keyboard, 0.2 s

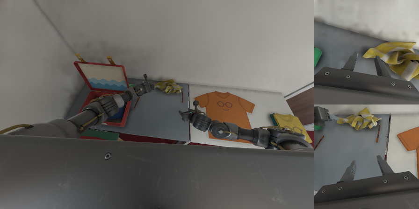R 193 663 314, -16 74 65, 97 0 24, 60. L -59 741 603, 12 72 68, 99 -5 -12, 50. Base. Head 3 61. Camera 797, 0 88 48, 100 0 0

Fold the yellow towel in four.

L> d2 f1 w5 j1
